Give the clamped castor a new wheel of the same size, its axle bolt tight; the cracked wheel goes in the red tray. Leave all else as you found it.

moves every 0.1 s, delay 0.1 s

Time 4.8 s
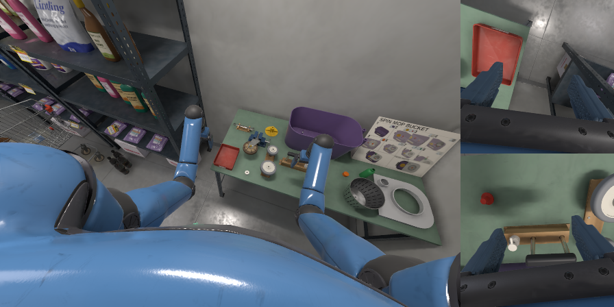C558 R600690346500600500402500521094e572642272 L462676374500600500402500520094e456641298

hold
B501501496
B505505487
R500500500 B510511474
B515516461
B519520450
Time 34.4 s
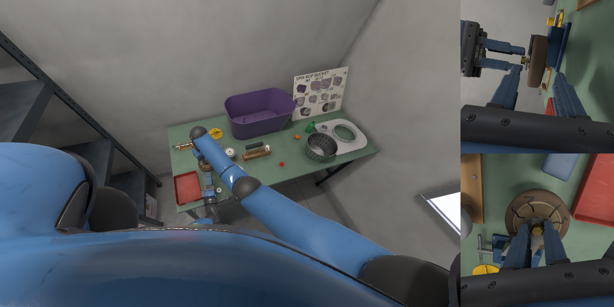C558 R468686353500600500412500452022e516620289 L472692336486500599500600500047e427646239

R500499499500550500500
R500500499500549501500
R500500500500549500500
R500500500500550500500
R500500500500550500500
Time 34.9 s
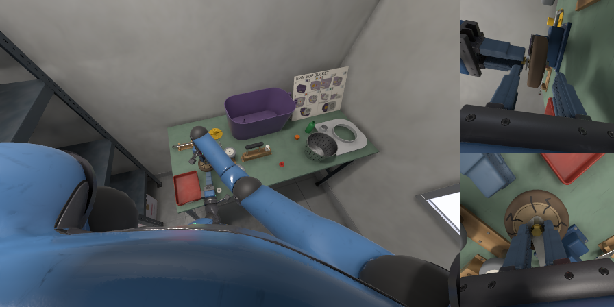C558 R468686353500600500410500543022e516620289 L472692336486500599500600500047e427646239

R500500500500546500500
R500499500501528500500
R500500500500510500500
R500500500
R500499500500500500478
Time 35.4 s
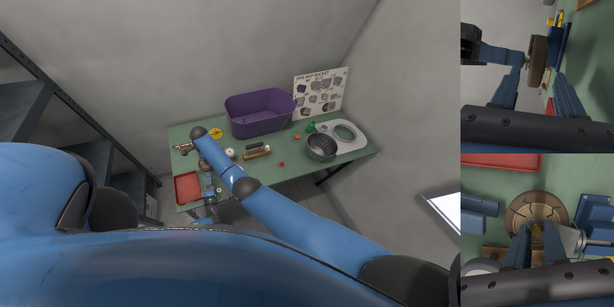C558 R468686353500600500446500584022e516620289 L472692336486500599500600500047e427646239

hold
hold
hold
hold
hold
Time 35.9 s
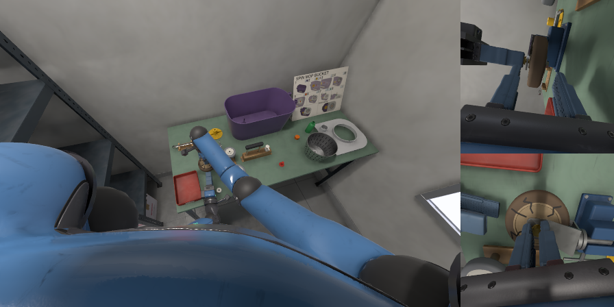C558 R468686353500600499446501584012e516620289 L472692336486500599500600500047e427646239

R499499501501496500500
R499499501501476501500
R499499501500456501500
R499499501500447500500
R499499501500445500500
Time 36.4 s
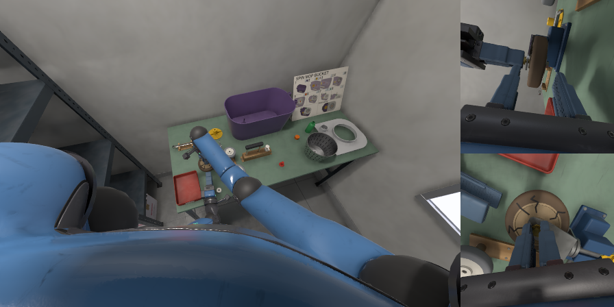C558 R468686352500600499415500552012e516620289 L472692336486500599500600500047e427646239

R499499501500445500500
R499499501500445500500
R499499501500444501500
R499499501500444501500
R499499501501445500500
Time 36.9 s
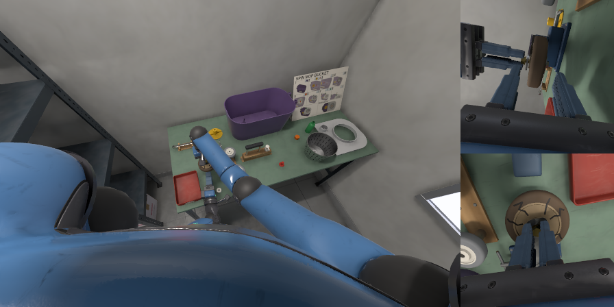C558 R468686352500600499412500452012e516620289 L472692336486500599500600500047e427646239

R499499501501445500500
R499499501500444501500
R499499501500445500500
R499499501500445500500
R499499501500445501500
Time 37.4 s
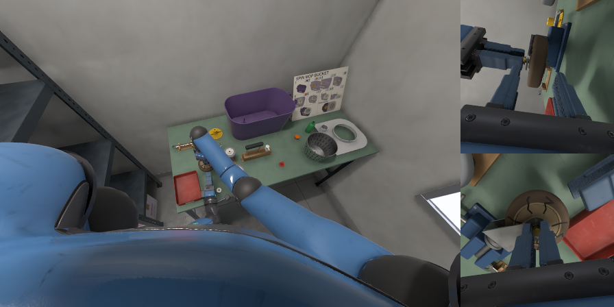C558 R468686352501600500498500400012e516620289 L472692336486500599500600500047e427646239

R499499501500445501500
R499499501501444500500
R499499501501444500500
R499499501500445500500
R499499501500445501500
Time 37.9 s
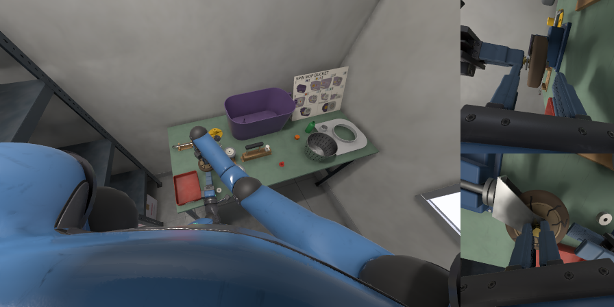C558 R468686353501600500586499448012e516620289 L472692336486500599500600500047e427646239

R499499501500449501510
R499499501500468500500
hold
R499500501501498501500
hold
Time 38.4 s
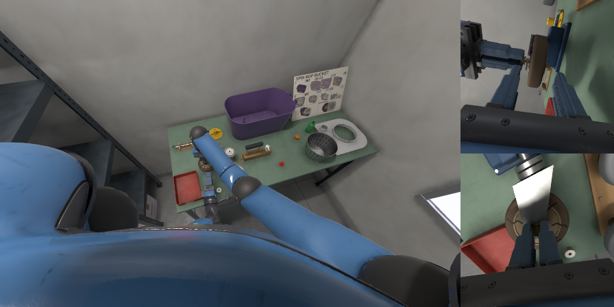C558 R468686353500600500600500505017e516620289 L472692336486500599500600500047e427646239

hold
hold
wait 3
R501499499
hold
hold
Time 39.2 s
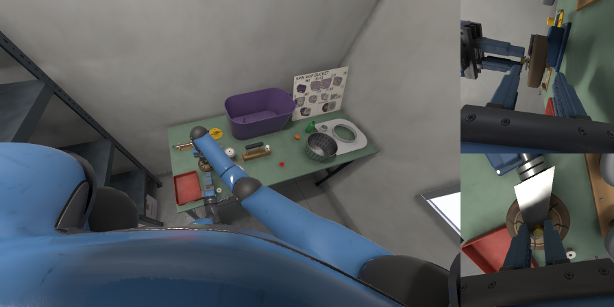C558 R468686352500600500600500505022e517621289 L472692336486500599500600500047e428646239

hold
R500500500500521500500
R500500500500542500500
R499499500500549500500
R499499500500550500500
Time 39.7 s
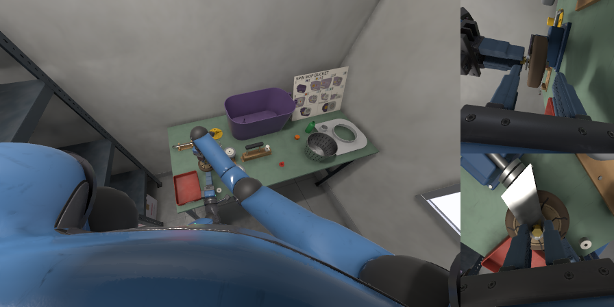C558 R468686353500600500590500456022e516621289 L472692336486500599500600500047e427646239

R500500500499550500500
R501500500499550500500
R501500500500549500500
R500500499500549500500
R500500499500550500500
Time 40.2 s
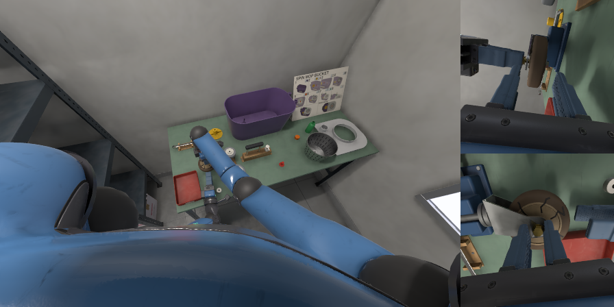C558 R468686352500600500517500401022e516621289 L472692336486500599500600500047e427646239

R500499500500550500500
R500500500500549500500
R500500500500549500500
R500500500500550500500
R500499500500550500500
